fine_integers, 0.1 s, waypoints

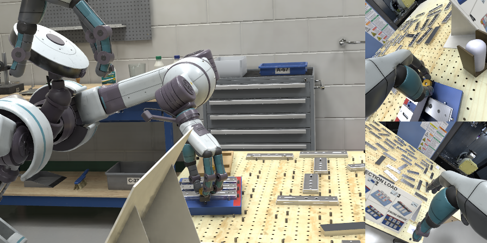R 561 -810 444, 0 0 -100, 100 0 0, 119, tips 21 -14 152, 30 130 154, 6 130 155. L 659 -237 70, 1 1 -100, -79 61 0, 18, tips 26 -40 153, 34 -78 154, 8 -77 154. Camera 944 -1650 521, -22 96 -19, 97 22 -6
56124,-80953,44367,-22216,-22212,-2,11900,2134,-1364,15189,2993,12962,15359,576,13028,15450,65861,-23668,6960,-13859,28041,107,1772,2610,-3958,15251,3421,-7826,15415,848,-7715,15398

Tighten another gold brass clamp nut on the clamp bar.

56087,-80969,44370,-22221,-22209,-1,11900,2125,-1353,15192,2996,12954,15362,572,13022,15453,65739,-23851,7077,-9835,29777,138,261,2171,-7051,13956,3116,-6175,14825,765,-6260,14709
